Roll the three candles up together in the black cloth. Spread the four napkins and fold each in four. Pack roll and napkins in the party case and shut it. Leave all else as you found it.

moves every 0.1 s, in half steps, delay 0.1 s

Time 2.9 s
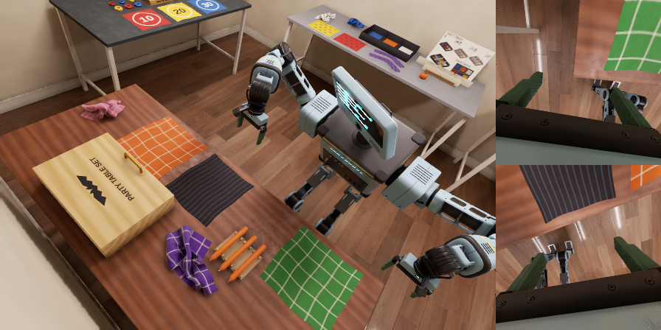C550 R542693455500600499432501573110e565641529 L682721323501600500433500574110e755667346

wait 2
L501500498
L504500498502498501500
L506500495501496503500
L507502493502494504500e511512502
L508502491502492504500e512512503
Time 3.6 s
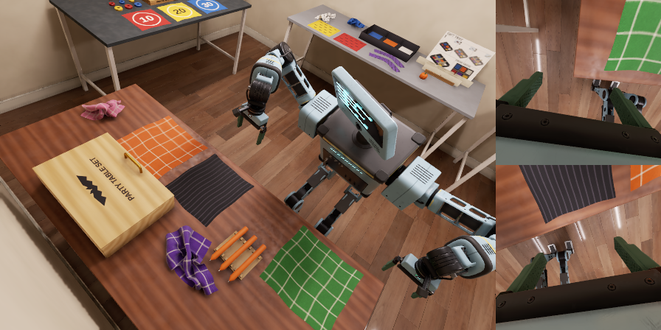C550 R541693455500600499432501573110e565641529 L683721322500600501431499572110e757669346

L510504490501492506500e514516505
L511504488503490507500e517522504
L511504488504490508500e517524504
L511508488504490508500e515528503
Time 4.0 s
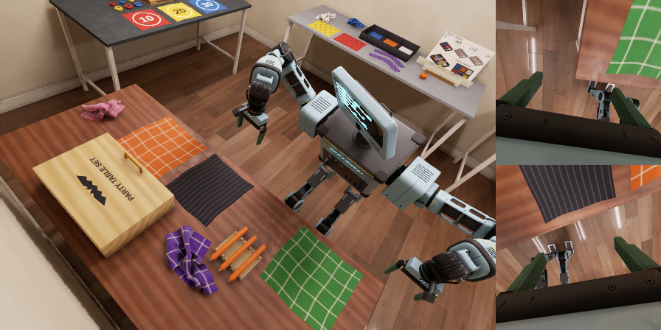C550 R541692455500600499432501573110e565641529 L685722320495600503426494567110e760674347

L509510487506490509500e515530503
L506512487508488510500e512534501
L503514488508488510500e508540498
L500516490508490510500e507544497
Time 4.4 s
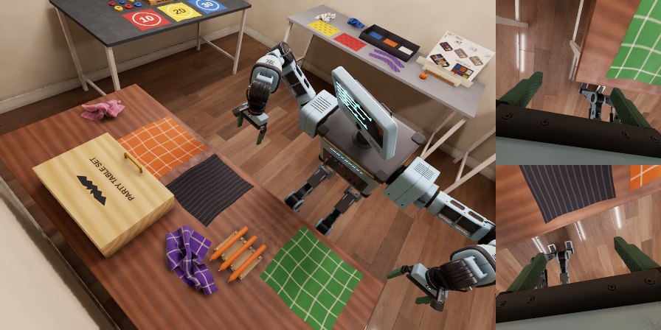C550 R541692455500600499432501573110e565641529 L687724318488599506422487562110e762679347

L494516491508492510500e503546495
L487518491509492511500e500546493
L480520494509494511500e494552491
L473520496509496511500e485550487
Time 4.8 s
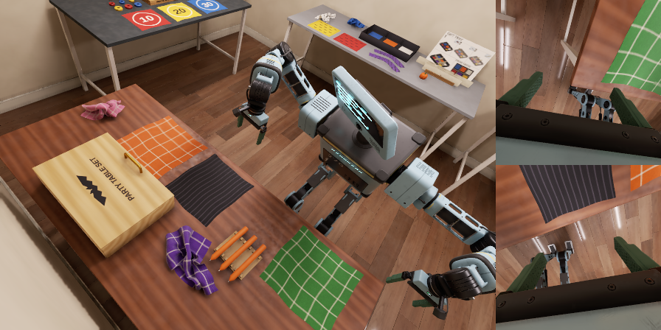C550 R542692455500600499432501573110e565641529 L685728316480597511420477555110e763689346

L466518496509498511500e477548484
L460516499510500510500e472540481
L453514502509502508500e467536480
L445508503506504509500e457538478
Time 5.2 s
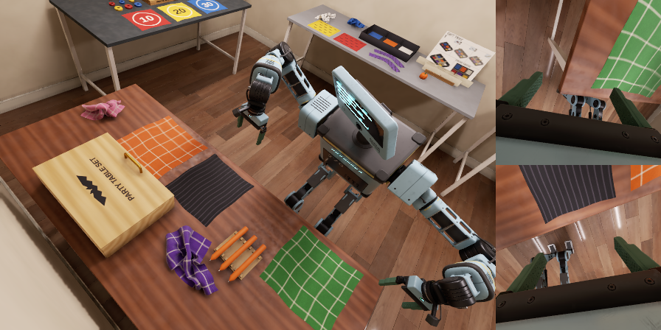C550 R541693455500600499432501573110e565642529 L678732315472594518421466551110e758699343

L439506507507506507500e452532477
L436502509505506506500e446522476
L432496512502508504500e440516474
L431492513502510501500e438506475
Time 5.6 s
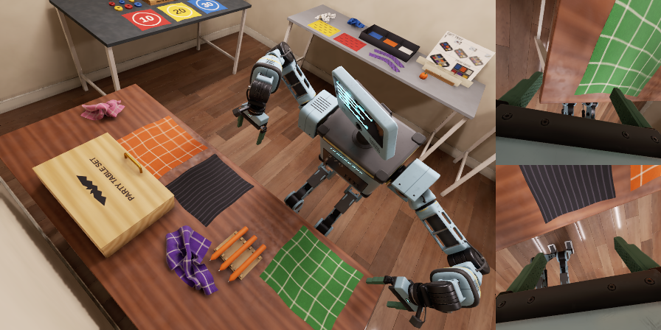C550 R542693455500600499432501573110e565641529 L665733316468591524425460553110e748706338

L429488515500512500500e435498475
L429482515497512501500e434490477
L432478519494512498500e434486480
L434474518492512497500e439476483
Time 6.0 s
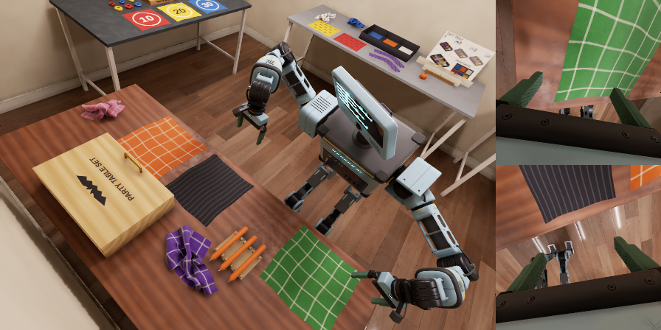C550 R541693455500600499432501573110e565641529 L650731319470591527430459559110e734706332

L439472519491510496500e438468485
L442470518489510495500e440466488
L447468517487510494500e441460491
L451466515486508493500e446454495
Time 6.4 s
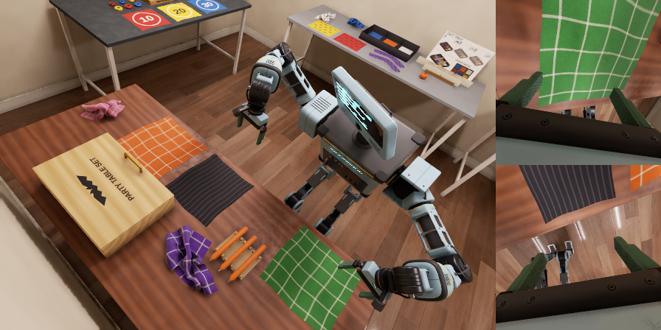C550 R541693455500600499432501573110e565641529 L636725323475594523434466567110e720700329

L457464514486508493500e448456498
L462464510485506494500e456456501
L467466509485504494500e462454503
L470466509483504493500e462452506
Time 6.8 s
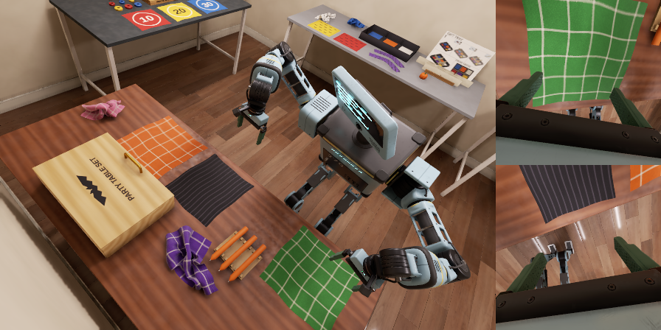C550 R541693455500600499432501573110e565641529 L626716326482598512437479575110e707688329

L474466506485504494500e467454506
L479468505485502494500e474458509
L483474503486500495500e477464509
L485472504488500497500e482464509
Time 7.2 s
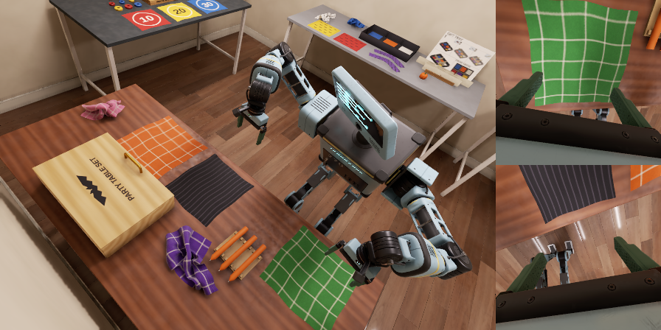C550 R541693455500600499432501573110e565641529 L621710328486599502438490578110e702680330

L489476502488500497500e484470509
L492480502489500498500e486478507
L493484500492500497500e488482507
L494488501e494484505
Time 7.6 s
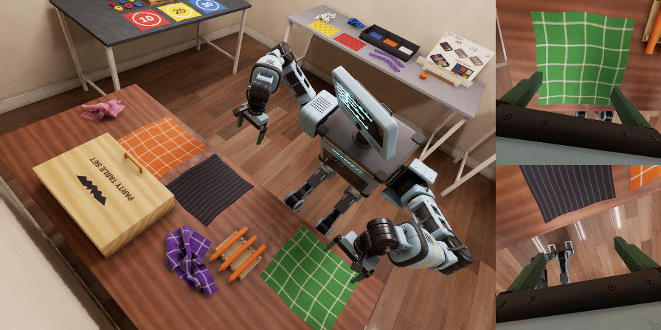C550 R541693455500600499432501573110e565641529 L618704328489599493437499578110e697673332

L497492501497500501500
L500498500498500499500
hold
hold
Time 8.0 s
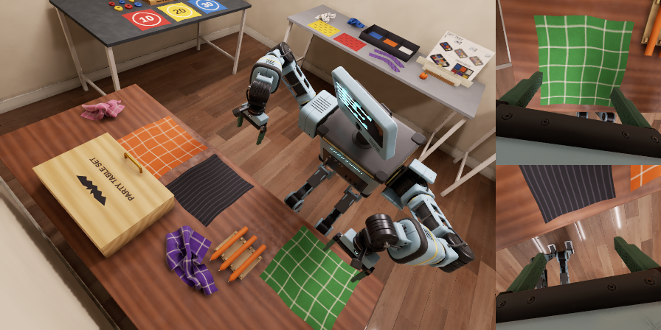C550 R542693455500600499432501573110e565641529 L618703328490599491437501578110e697672333

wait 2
R498498503
R497498508
R497496512497502501500
R495494518e507502519
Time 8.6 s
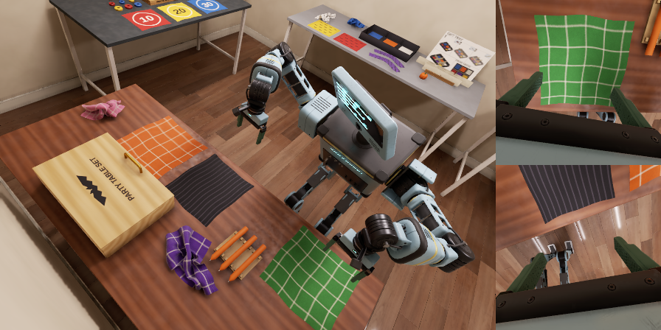C550 R541692456500600499432501574110e566642530 L618703328490599491438501578110e697672333

R491492523496502499500e509502523
R492490526496502499500e510504528
R491492530494504501500e509508533
R491492535493504500500e511510537
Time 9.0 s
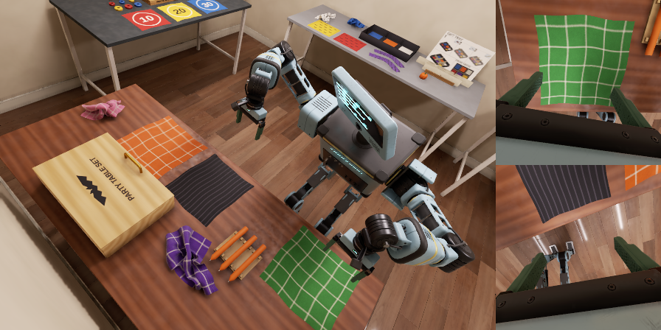C550 R540691461500600496433503574110e567642534 L618703328490599491438501578110e697672333

R491492538491502499500e512514539
R493492539492502497500e512518542
R494494542492502497500e511522544
R495496543489500498500e512526547
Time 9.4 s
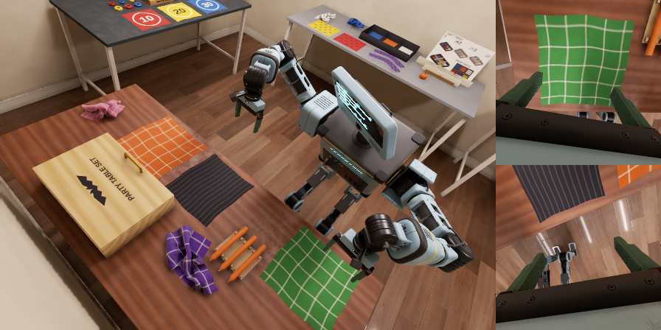C550 R538689469501599490435508576110e570646543 L618703328490599491438501578110e697672333

R496500541488500497500e513530548
R499504538488498497500e513534545
R501506534486498495500e510540543
R503508531485496494500e508544542
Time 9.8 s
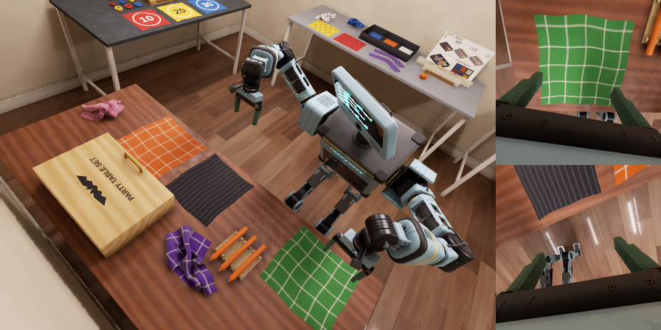C550 R537689477503598481435516574110e572652553 L618703328490599491438501578110e697672333

R505512528485494494500e506550541
R507516522485490494500e502554536
R509518516485488494500e498556528
R512520508483488496500e498560525
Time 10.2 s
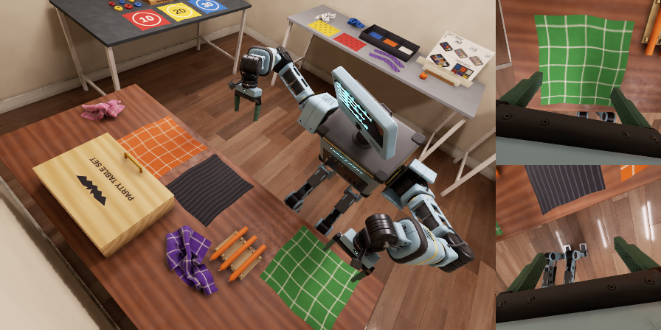C550 R538691484508595469433528568110e573663562 L618703328490599491438501578110e697672333

R513522499482486495500e492562516
R516524491483484493500e486562507
R517526482485480494500e479564498
R518526474486480495500e477560491
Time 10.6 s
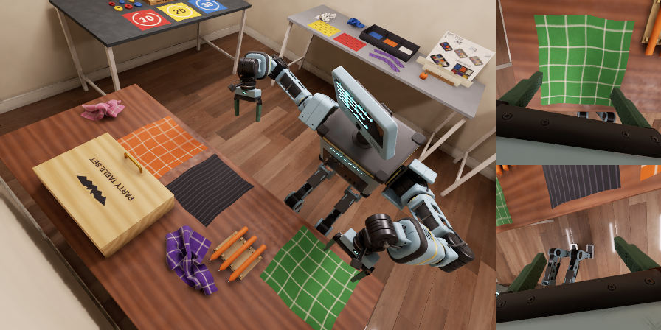C550 R541697483517589458426540555110e570680565 L618703328490599491438501578110e697672333

R520524467489478495500e474556485
R524522461489476495500
R526522455489476498500e466550468 Le499500502
R526520450493476500500e467540463 Le502500501
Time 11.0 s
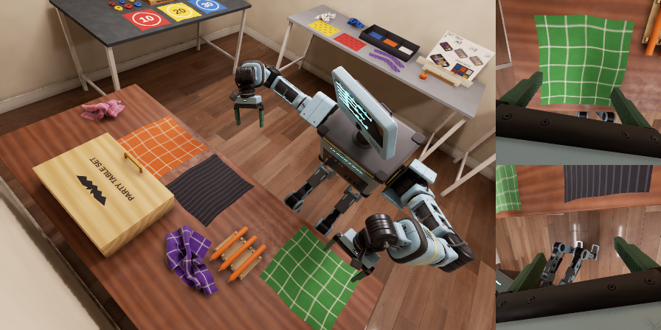C550 R545701477526585454421546539110e565689562 L618703328490599491438501578110e697671333

R528514449494474501500e462530453
R529514447499474502500e462524450 L500500500
R529512447502476504500e464514449
R529510450503476507500e467506446
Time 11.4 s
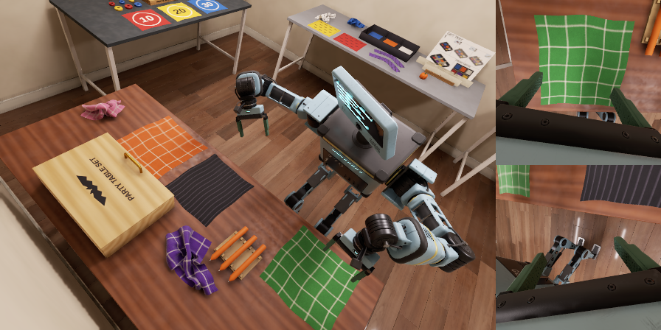C550 R552705464535583458414547520110e556697549 L617703328490599491438501578110e697672333

R528510451506478509500e467500441
R527510453508480510500e470492444
R528508456509480511500e474486446
R525506459510482514500e477480445
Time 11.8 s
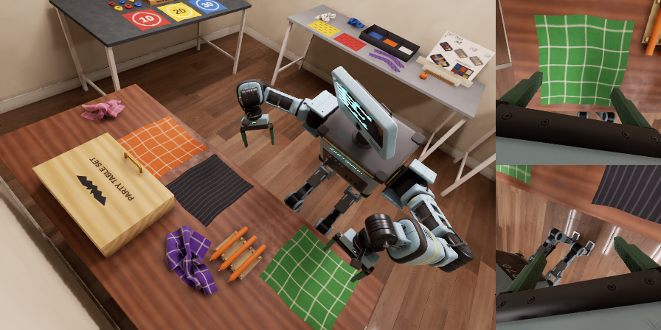C550 R558707454535588468408540507110e549696537 L617703328490599491438501578110e697671333

R522506464512484515500e480476448
R520504467512484515500e483472450
R516502472512486518500e488466458
R516502477512488518500e490466457
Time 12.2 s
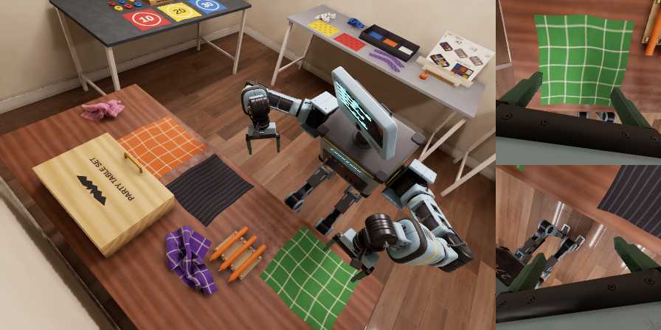C550 R563708446528594480404529498110e545690526 L617703328490599491438501578110e697671333

R513500480510488517500e494464459
R510500482510490517500e495466465
R507500486510492517500e500466468
R505500489510492517500e499470473
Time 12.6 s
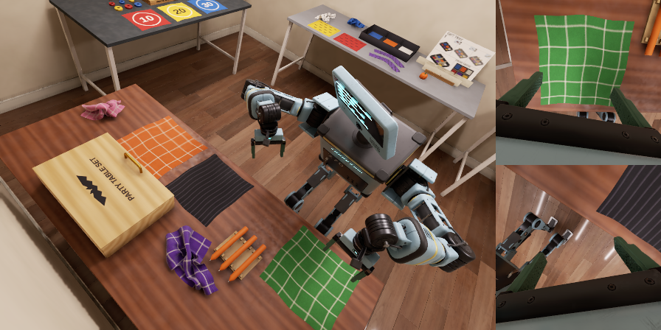C550 R565709442517598490402516493110e544682518 L617703328490599491438501578110e697671333

R504498491509494516500e502468472
R503498492508494513500e502470482
R502498494507496512500e503474481
R501498496505498511500
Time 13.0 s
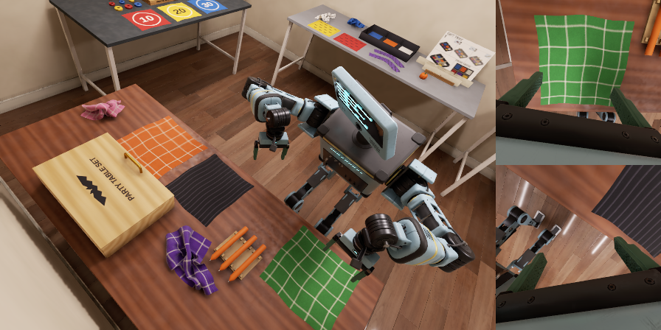C550 R566708440507600496401507489110e545677514 L617703328490599491438501578110e697671333

R499498497504498508500
R499498497504498505500e503484492
R499498497502498504500
hold
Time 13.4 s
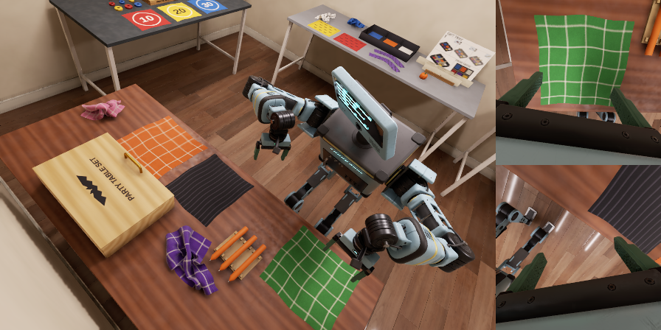C550 R566708439500600500401500487110e545673511 L617703328490599491438501578110e697671333

hold
hold
B500499500
B501497501
B502494501
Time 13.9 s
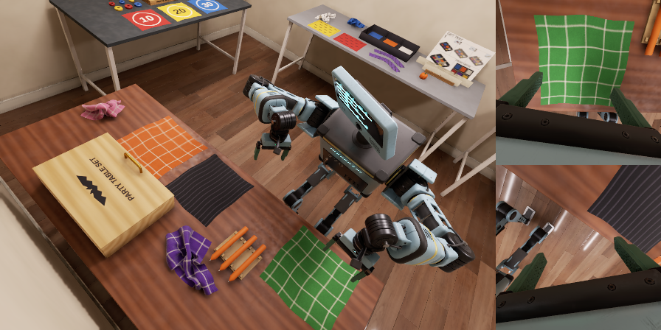C550 R566708439500600500401500487110e545673511 L617703328490599491438501578110e697671333

B503490502
B504487502
B504484503
B505481504
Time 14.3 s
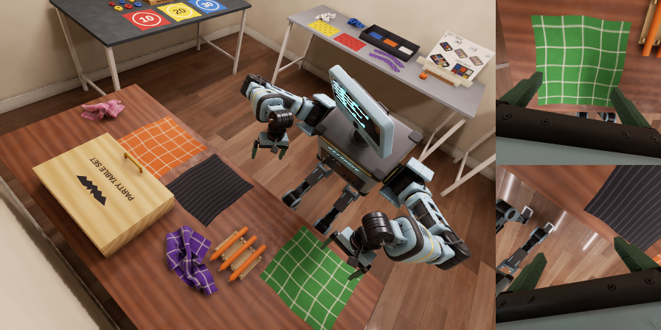C550 R562708441500600500401500486110e540673513 L614703330490599491437501578110e693671336

B506478504
B507475504
B508473505
B509471506
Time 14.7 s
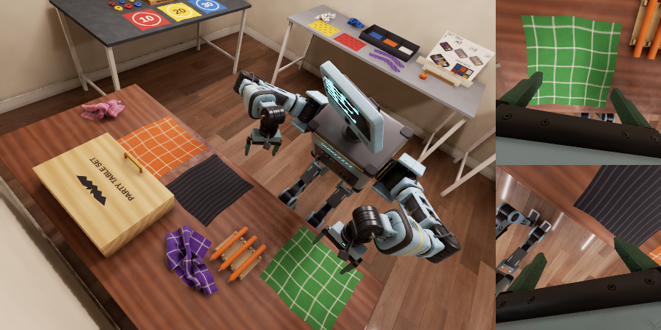C550 R555708444500600500401500485110e533673516 L608703334490599491436501577110e687671340

B509469506
B509467506
B510465507
B511463507
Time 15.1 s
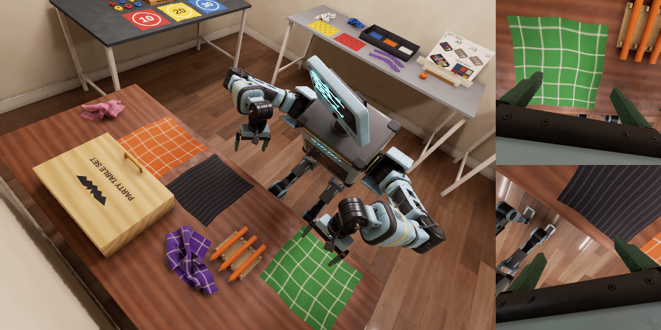C550 R542708450500600500401500483110e517673521 L597703341490599490435501576110e675671349

B511462507
B511462507
B511462507
B511461507
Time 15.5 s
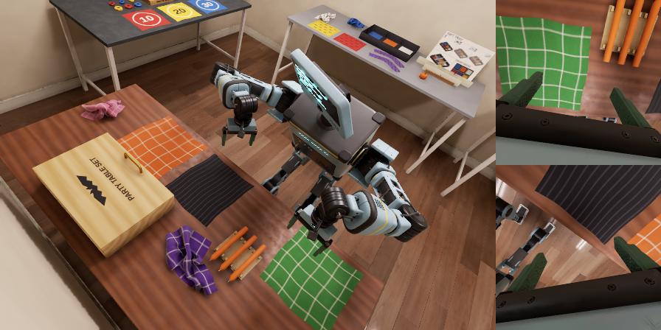C550 R530708455500600500402500481110e505673525 L587703347491599490433501574110e666671356

B511461507
B511461508
B511462507
B511462507
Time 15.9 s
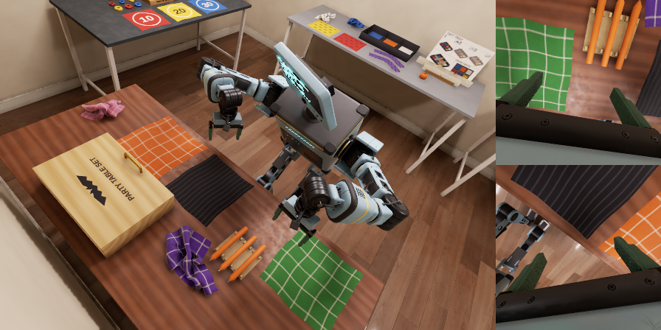C550 R513708461500600500402500479110e484673532 L573703355491599490431501573110e650671367

B511464507
B510465507
B510467506
B509469506
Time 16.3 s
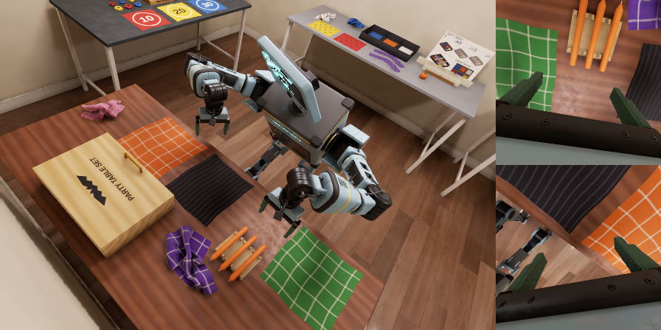C550 R501708466500600500403500477110e473673535 L563703360491599490430501571110e641671373

B508471505
B508473505
R502500501 B507475505
B506478504
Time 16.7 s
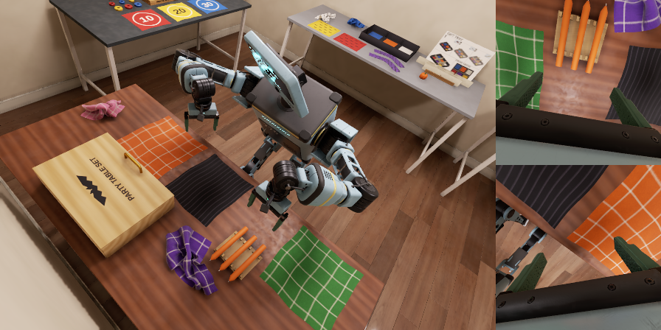C550 R490708470500600500403500475110e461673538 L553703366491599490429501570110e632671379

B505481503
B505484503
B504487503
B503491502
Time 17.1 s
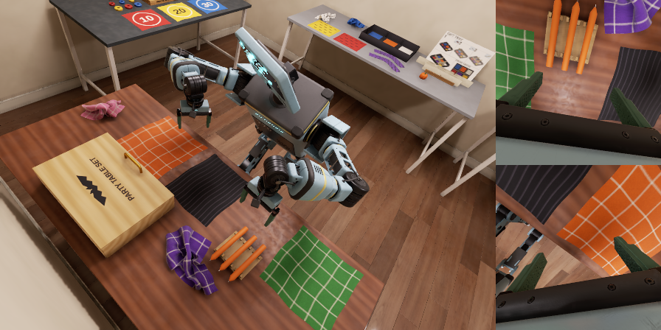C550 R482708472500600500403500474110e452673541 L547703369491599490428501570110e625671383

B502494501
hold
hold
hold
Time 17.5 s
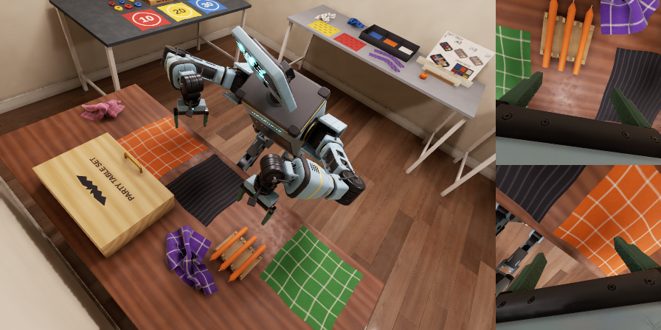C550 R479708473500600500403500474110e449673541 L545703370491599489428501569110e623671384

R501504498498498499500 L498508496500500500460
R502510497495496497500 L493516496501500498460
R506518495493494493500 L490530490502500497460
R510522492491490492500 L486540485504500498460
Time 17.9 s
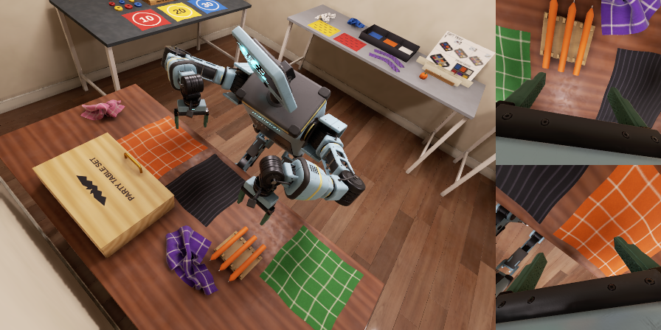C550 R480709472502600498404501472110e449675542 L544705369492599490428501569086e621673384

R513530487488488489500 L481554482505500496461
R515534486485486487500 L479560481505500496500
R513536485483484486500 L479566478505500496500
R515536486483484486500 L477564477505500496500
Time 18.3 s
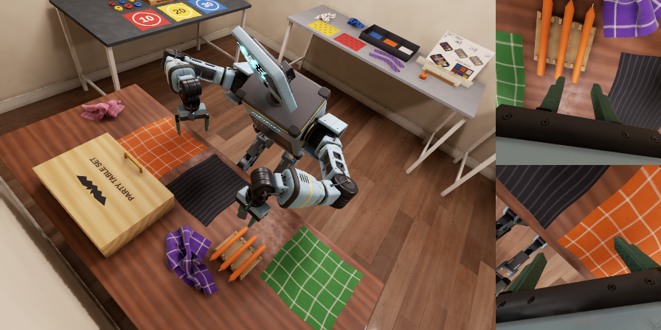C550 R483716470511599489407506463110e448681546 L540717365495600494428500569040e616679383

R515536486483486486500 L477564477506500495500e464520502
R513536487485486487500 L479562478506502495500
R512532489486486488500 L481556482
R511526491488488489500 L484548484502500497500
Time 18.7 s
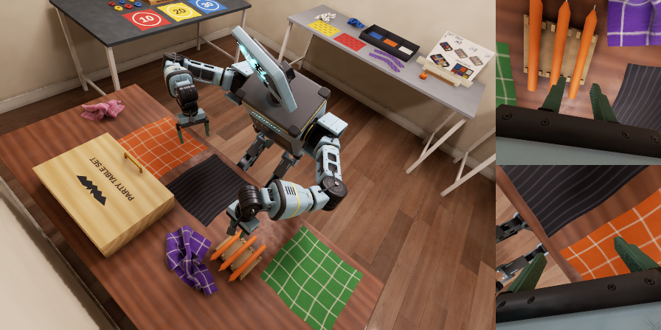C550 R486724467522595479413510451110e447687550 L535731360499600499428500570040e609684384

R509516494493492493500 L489532488
R505512496496496495500 L493522493501500498500
R502506497497498498500 L495510497
L498502499
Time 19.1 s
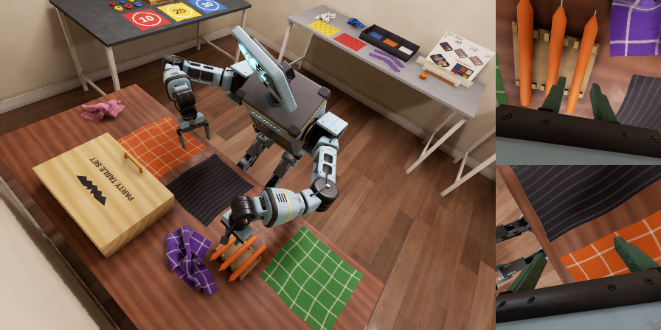C550 R487727465528593476416512446110e447690551 L533737358500600500428500570040e606687384

hold
hold
L500506500
L500512500
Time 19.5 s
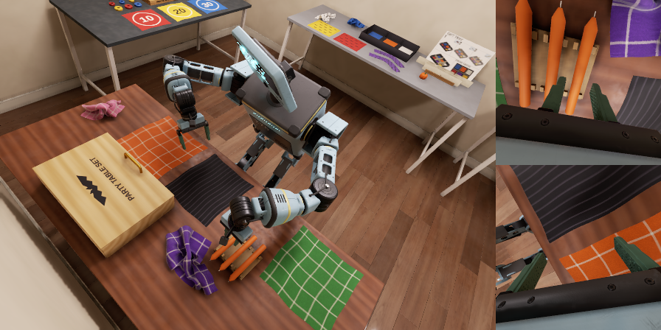C550 R488727465528593475417511446110e447690551 L533738358500600500428500570040e605687384

L500522500
L500528500
L500532500502500501500
L498530499
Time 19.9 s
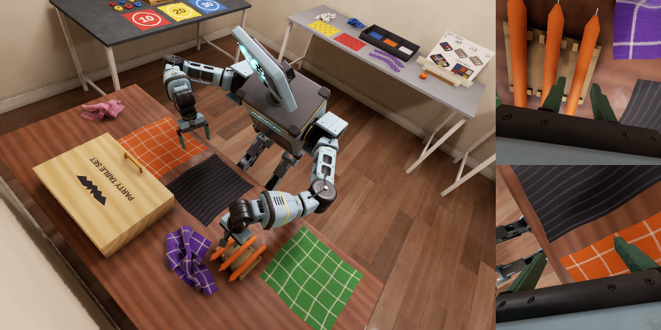C550 R488727465528593475417511446110e447690551 L533743358500600500428500570040e606690384

L500526500
L500516500
L500508500
hold
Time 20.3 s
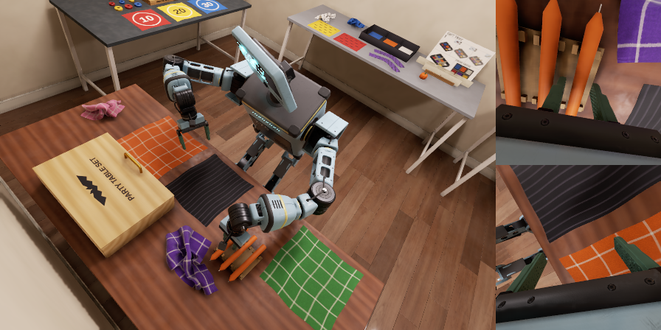C550 R488727465528593475417511446110e447690551 L533747358500600500428499570040e606692384

hold
hold
L500500500500500500494
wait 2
L500500500500500500494
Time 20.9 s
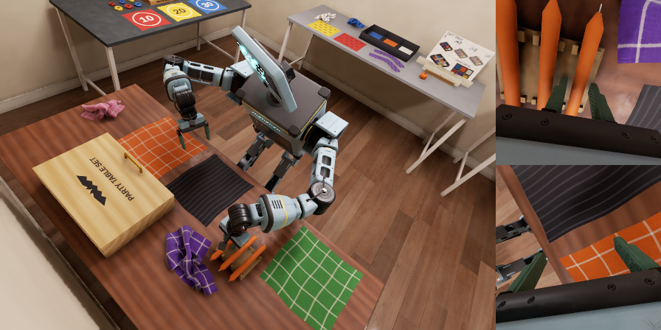C550 R488727465528593475417511446110e447690551 L533747358500600500428500570034e606692384

hold
L500500500500500500494
hold
L500500500500500500494
